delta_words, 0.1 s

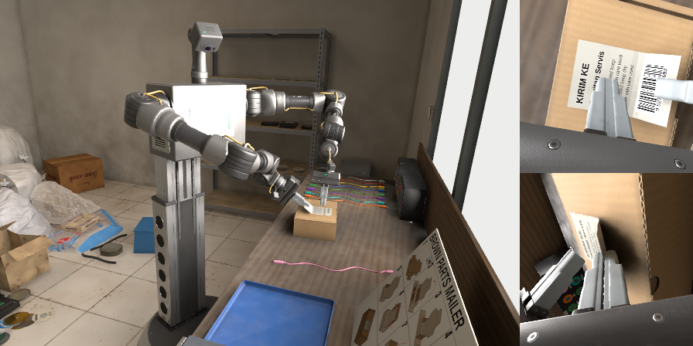R 200 515 1291, 81 57 -11, -56 82 13, 0. L 267 502 1292, -10 91 -41, -97 0 23, 0. Base. Camera 611, 1 29 96, 100 -3 0

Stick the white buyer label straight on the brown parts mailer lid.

R away 1 tipaway 0 open 1 L right 1 down 15 away 2 tipaway 0 open 1 B500500500
